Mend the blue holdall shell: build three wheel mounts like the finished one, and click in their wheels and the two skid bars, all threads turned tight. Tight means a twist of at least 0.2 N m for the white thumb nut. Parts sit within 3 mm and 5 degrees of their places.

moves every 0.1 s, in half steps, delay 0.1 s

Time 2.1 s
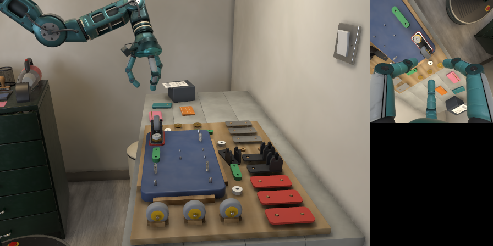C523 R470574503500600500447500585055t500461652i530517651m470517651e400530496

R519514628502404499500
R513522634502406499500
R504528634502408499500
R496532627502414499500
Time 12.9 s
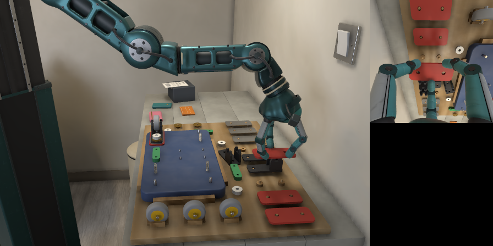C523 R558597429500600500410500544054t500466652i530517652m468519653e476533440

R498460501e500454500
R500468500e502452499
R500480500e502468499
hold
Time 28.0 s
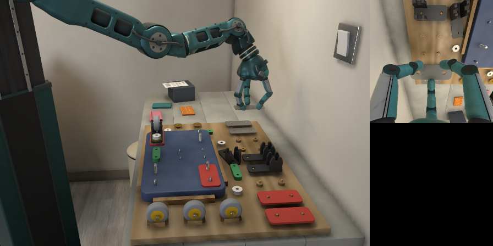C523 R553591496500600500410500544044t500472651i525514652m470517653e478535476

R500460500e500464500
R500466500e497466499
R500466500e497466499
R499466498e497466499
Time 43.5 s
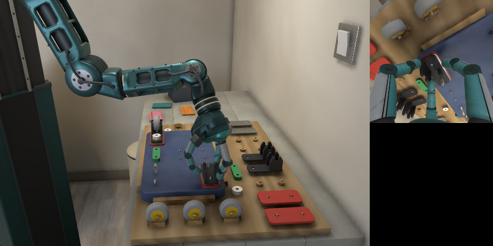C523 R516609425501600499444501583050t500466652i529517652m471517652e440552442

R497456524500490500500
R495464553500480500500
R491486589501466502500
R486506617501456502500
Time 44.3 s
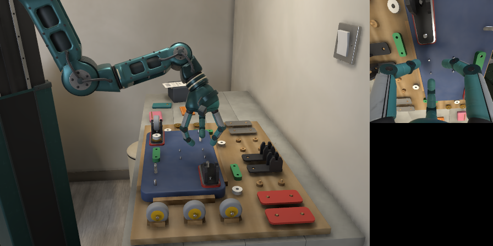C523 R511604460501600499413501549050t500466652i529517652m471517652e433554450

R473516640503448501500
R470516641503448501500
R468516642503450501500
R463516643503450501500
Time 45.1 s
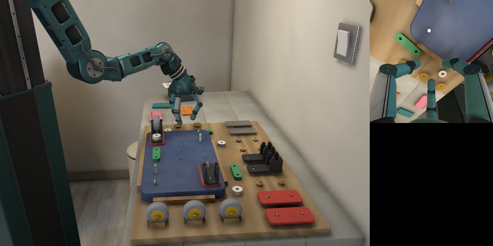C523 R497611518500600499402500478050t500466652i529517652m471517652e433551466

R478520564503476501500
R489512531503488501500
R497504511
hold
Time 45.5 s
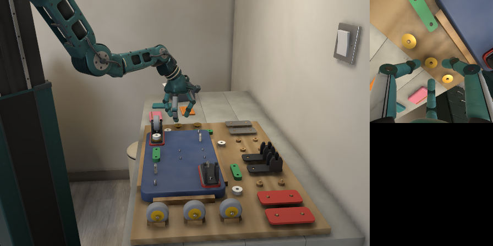C523 R492614530500600499407500463050t500466652i529517652m471517652e434548473

R502500499
hold
hold
hold
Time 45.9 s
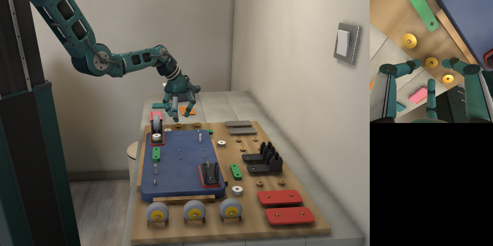C523 R493614530500600500407500463050t500466652i529517652m471517652e435548473

Rt500504500i496498500m504498500
hold
Rt500504500i496498500
Rt500504500i496498500m504498500
Rt500504500i496498500
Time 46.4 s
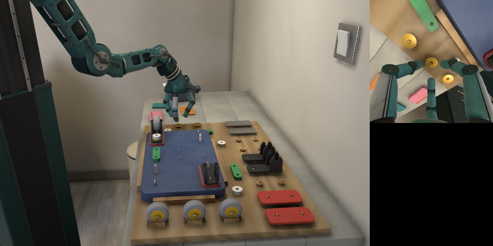C523 R493614530500600500407500463043t500470652i526515652m475515652e435548473

Rt500500501i499499500m501500500
Rt500507498i490495497m509495497
Rt500501500i499500500m501499500
Rt500506498i493496497m507496497
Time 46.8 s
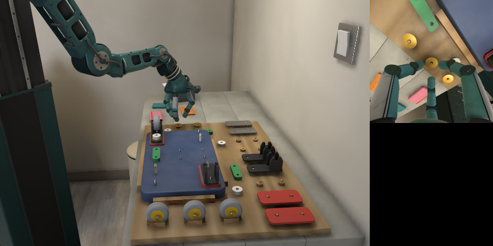C523 R493614530500600500407500463034t500474652i521512652m478513652e435548473

Rt500498501i503502501m497502501
R500504500
R500512500m496502502
R499522498i502501501
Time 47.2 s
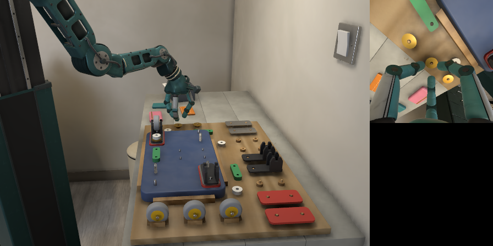C523 R493615530500600500407500463032t500475652i520512652m479512651e435548473

R499528498
R500528500
R500522500
R500512500
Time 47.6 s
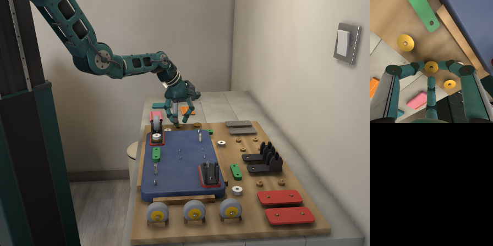C523 R493620530500600500407500463034t500475652i522512652m478513652e435547474

R500504500
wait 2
Rt500504500i496498500m504498500
hold
Rt500504500i496498500m504498500
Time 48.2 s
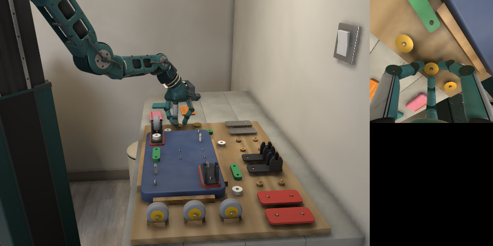C523 R492621530500600500407500463032t500475652i521512652m479512652e435547475

Rt500504500i496498500m504498500
Rt500504500i496498500m504498500
Rt500504500i496498500m499500500
Rt500504500i501500500
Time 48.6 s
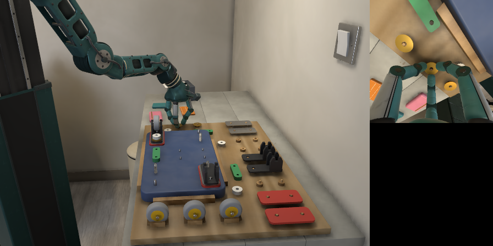C523 R493621530500600500407500463022t500481652i517510653m483510653e435547474

Rt500505500m499501500
hold
Rt500504500
Rt500501499i497498499m503498499
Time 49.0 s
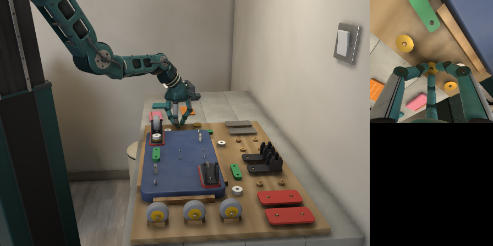C523 R493621530500600500407500463020t500486652i517510652m482510652e435547474

Rt500504498i492495497m507496497
hold
Rt500504498
hold
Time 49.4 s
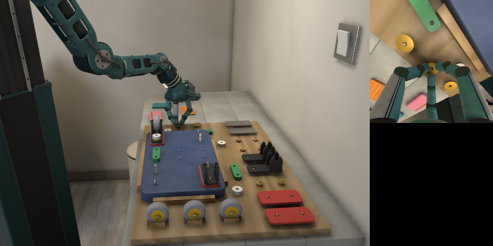C523 R493621530500600500407500463017t500487652i515509652m483510652e435547474

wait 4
R500500500
R500496500
R500492500
R500488500
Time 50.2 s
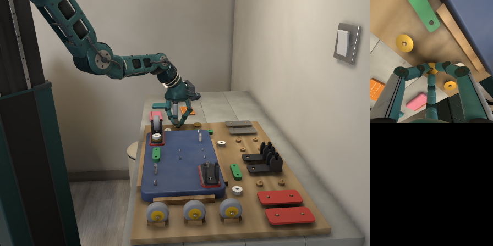C523 R492621530500600500407500463017t500486652i515509652m484510652e435547474

R500486500
R501484497
R502484495
R504482486500504500500
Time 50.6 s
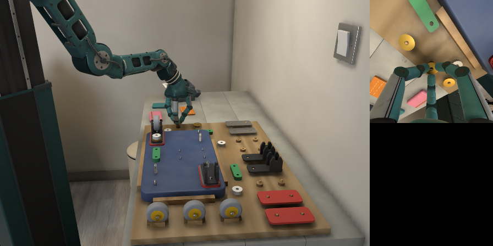C523 R493618530500600500407500463017t500486652i515509652m483510652e435547474

R509474475500510500500
R517466459500514500500
R521462441500520500500
R525462428498524501500
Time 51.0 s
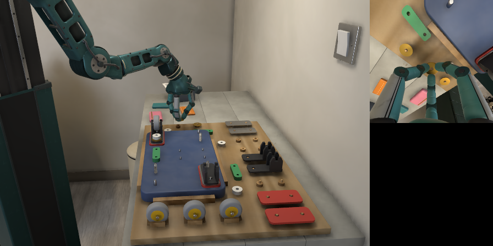C523 R495612524500600500404500470017t500486652i515509652m483510652e434549470

R527466420498528501500
R527474415500528500500
R528482412500530500500
R527488411497530499500
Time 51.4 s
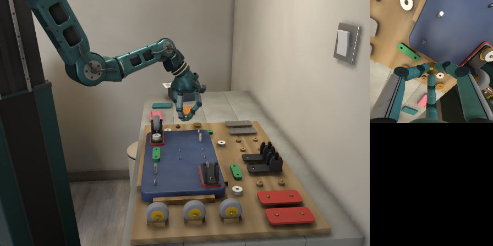C523 R501606507500600501401500490017t500486652i515509652m483510652e433552463

R526494409497532499500
R526500409500532500500
R525500407500532500500
R525500407498532501500
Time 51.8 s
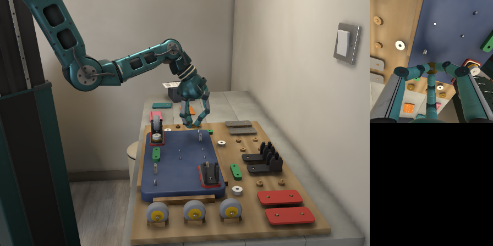C523 R506605488500600501401500513017t500486652i515509652m483510652e432553457

R523500408498532501500
R521500409497530499500
R520502407499532498500
R519504408500532500500
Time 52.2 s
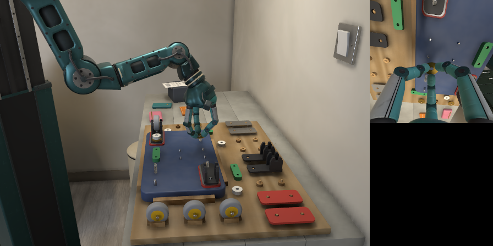C523 R511604468500600500406500535017t500486652i515509652m483510652e433553452

R518504411498530501500
R516504421497528499500
R511508437497522499500
R508508457500516500500
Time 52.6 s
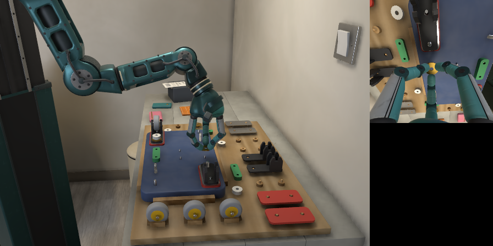C523 R515606451500600500416500554017t500486652i515509652m483510652e435553448

R505508475500508500500
R502506487499504498500
hold
hold
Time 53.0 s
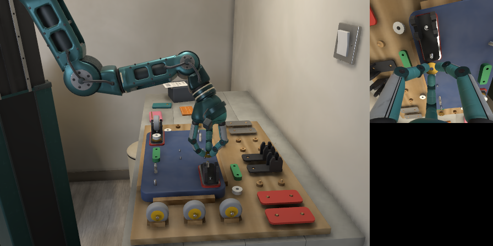C523 R516607446500600500419500559017t500486652i515509652m483510652e436553447

hold
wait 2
R498502483499500503500
R496502468
R495502466
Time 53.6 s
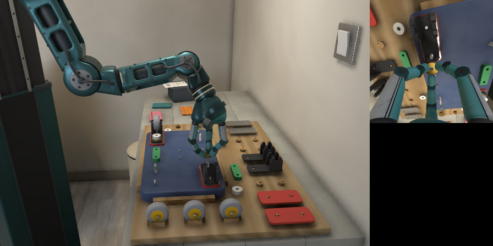C523 R516607445500600500419500559017t500486652i515509652m483510652e436553447

R497504477498500501500
R498506488
R501510497
R500518500
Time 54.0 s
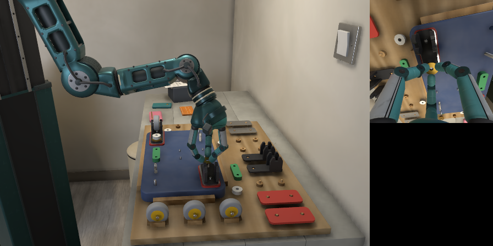C523 R515608439499600499419500559017t500486652i515509652m483510652e436553445

R500526500
R500522500
R500512500
R500504500
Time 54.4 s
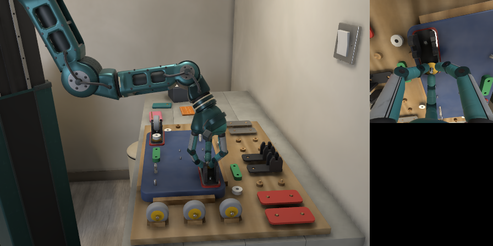C523 R515613439499600499419500559017t500486652i515509652m483510652e436553445

hold
hold
Rt500503498i495497497
R500500500t500497500i500500499m501500499
Rt500491500i505503500m496502500
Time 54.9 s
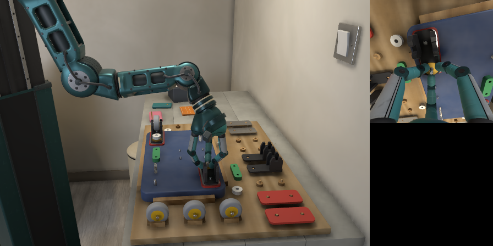C523 R515613439499600499419500559017t500486652i515509652m483510652e436553445

Rt500489501i507504501m495503501
Ri506504501m495503501
hold
Rt500498500
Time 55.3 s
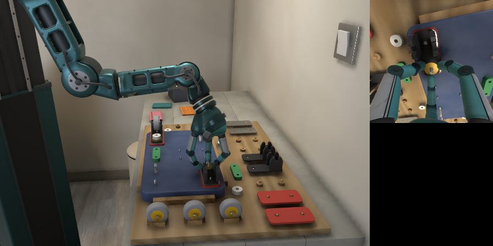C523 R515613439499600499419500559031t500476652i521512653m479512652e436553445

hold
hold
R500496500
R500488500
R500480500
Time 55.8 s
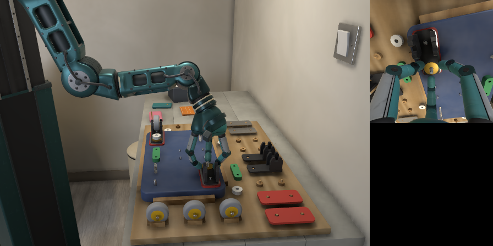C523 R515612439499600499419500559034t500475652i522513653m478513653e436553445

R505474509500496500500
R512474526500488500500
R522482554502476499500
R534496584503462501500
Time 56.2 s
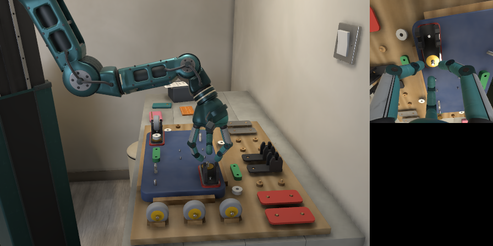C523 R517607443499600499416500554034t500475652i522513653m478513653e436553446

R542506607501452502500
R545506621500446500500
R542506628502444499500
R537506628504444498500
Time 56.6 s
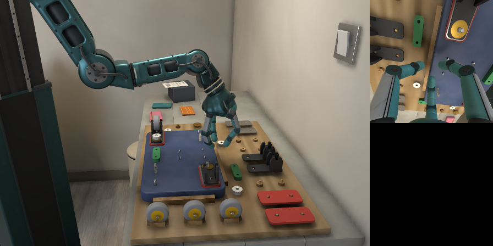C523 R525608466499600499402499522034t500475652i522513653m478513653e444550452

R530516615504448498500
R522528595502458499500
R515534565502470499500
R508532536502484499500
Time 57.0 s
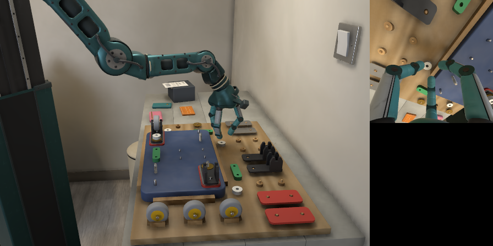C523 R531612488499600499401499488034t500475652i522513653m478513653e453543461

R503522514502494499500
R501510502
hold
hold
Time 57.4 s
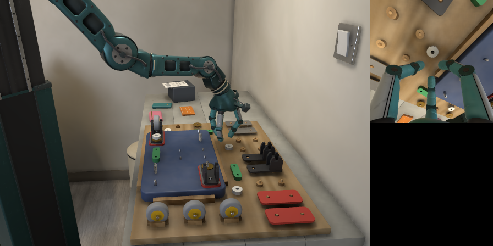C523 R531616491499600499401499483034t500475652i522513653m478513653e456541463

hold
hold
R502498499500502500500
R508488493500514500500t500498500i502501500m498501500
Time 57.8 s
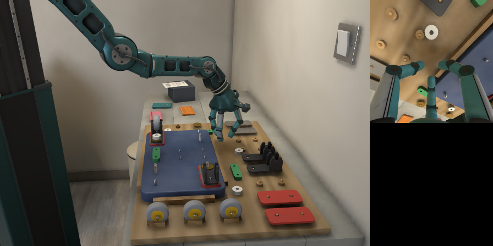C523 R531616491500600500401500484034t500475652i522513653m478513653e456541463

R517476484500530500500
R528458471500556500500
R535442460500576500500
R534434459499584498500
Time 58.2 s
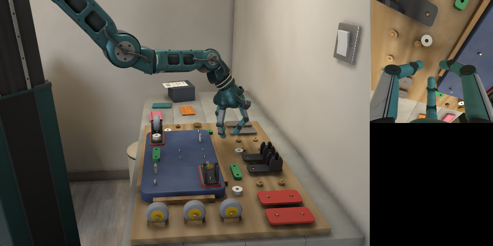C523 R536610487499600500401499513038t500473652i524514653m476514653e458539464

R525438462499582498500
R514454472500560500500
R507474483498536501500
R502490492498516501500
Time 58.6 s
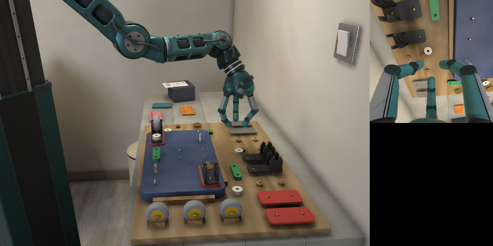C523 R540599480501600501419500558038t500473652i524514653m476514653e464534465

R501498497498506501500
R500500500
hold
hold
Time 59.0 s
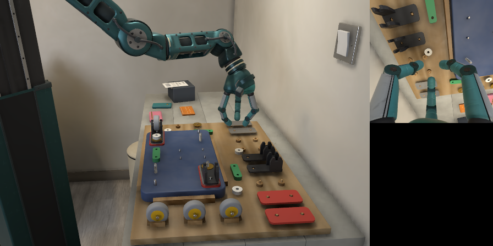C523 R541598479500600500422500562038t500473652i524514653m476514653e466532466

R498510501e498510501
R498526501e498526501
R500542500e500540500
R502552499e500546500
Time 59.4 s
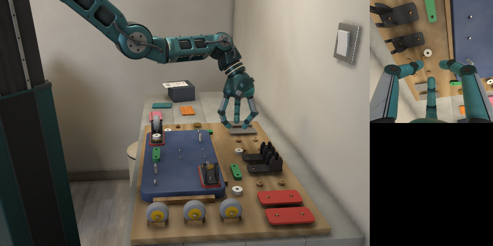C523 R540602480500600500422500562038t500473652i524514653m476514653e466534466

R502556499e500546500
R500552500e500546500
R500544500e497546499
R500532500e497548499
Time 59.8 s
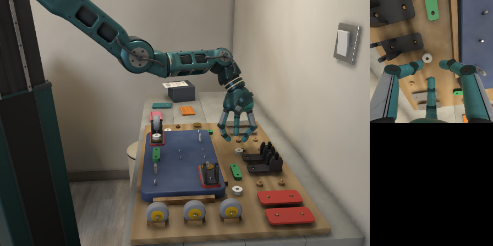C523 R541613479500600500422500562038t500473652i524514653m476514653e466544466

hold
R500504500
R500500500
hold
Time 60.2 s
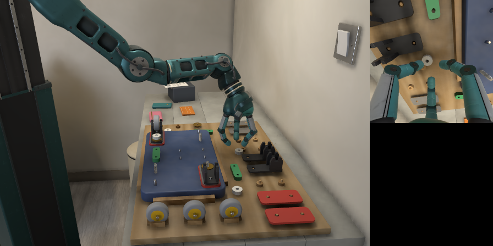C523 R541616480500600500422500562038t500473652i524514653m476514653e466550466

hold
R503498496500488500500
R507496492500474500500
R509496488500456500500
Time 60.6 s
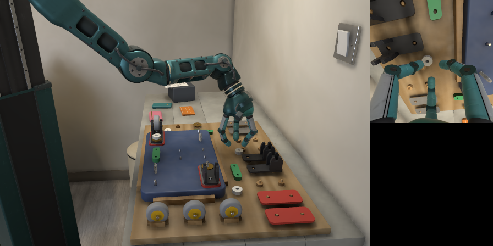C523 R541616479500600500418500558038t500473652i524514653m476514653e466550466

R509498488500446500500
R506502490500454500500
R505504493502470499500
R501506497502486499500
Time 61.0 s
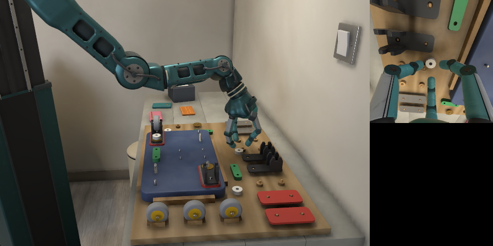C523 R543616477500600499404500529038t500473652i524514653m476514653e464553462

hold
R500500500
R500500500500500500500
hold
R500500500
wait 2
R500508500
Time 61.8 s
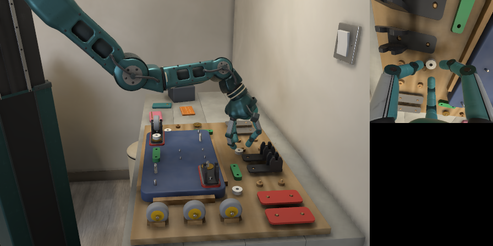C523 R543616477500600500403500525038t500473652i524514653m476514653e463554461

R501516502
R503524501
R500528500
R499524498
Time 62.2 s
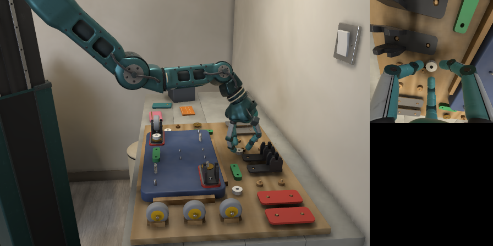C523 R543620477500600500403500525038t500473652i524514653m476514653e464553461

R499518498
hold
hold
hold
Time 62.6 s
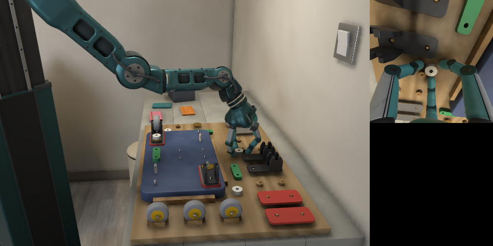C523 R543623477500600500403500525038t500473652i524514653m476514653e464553461

Rt500505500i494497500m505497500
Rt500511500i490494500m510494500
Rt500512500i489493500m511494500
Rt500502500i496498499m503498499
Rt500504497i492495495m507496495
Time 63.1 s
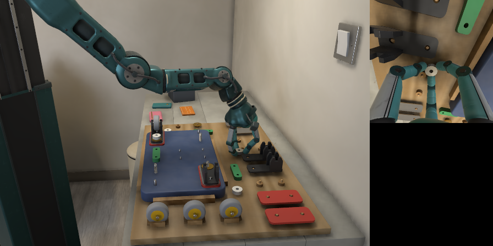C523 R543623477500600500403500525023t500481653i517510654m483510653e464553461

Rt500510494i486492491m514492491
Rt500513494i484490491m516491491
hold
hold
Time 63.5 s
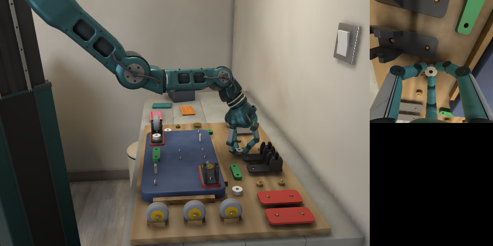C523 R543623477500600500403500525020t500481652i516509652m484509652e464553461

R500496500t500511495
R500492500
R500488500
R496482497
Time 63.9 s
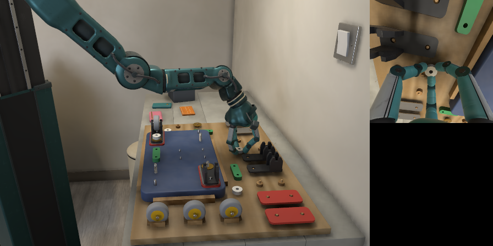C523 R543622477500600500403500525020t500482652i516509652m484509652e464553461

R493476492
R480468475500504500500
R455460450500510500500
R430460424498516501500
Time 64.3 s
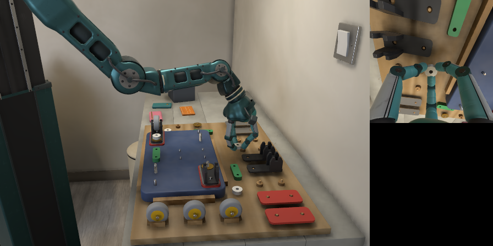C523 R540616473501600500404500527020t500482652i516509652m484509652e461556459

R414466403499518503500
R409472399501518502500
R414474403501518502500
R431480423499514503500
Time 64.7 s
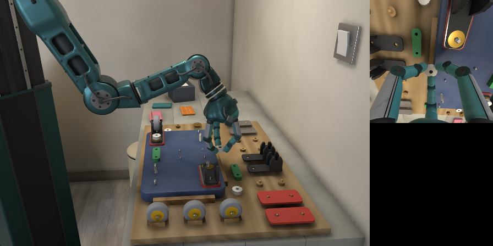C523 R523609454501600501408501539020t500482652i516509652m484509652e445567450

R458492452498510501500
R479500477
hold
R499500498499500503500
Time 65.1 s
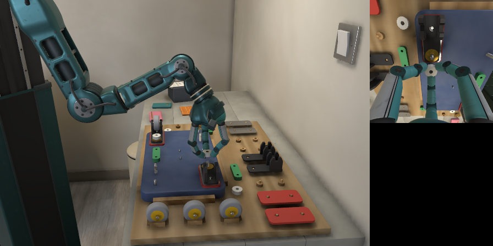C523 R515607445501600500410501544020t500482652i516509652m484509652e436571446

hold
hold
hold
R500502484
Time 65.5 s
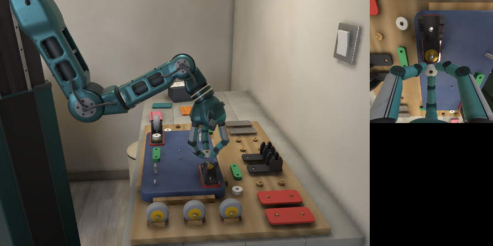C523 R515608445500600500410500544020t500482652i516509652m484509652e437570446

R500504470
R500504470
R498502480m515490492
R500504491m514490492
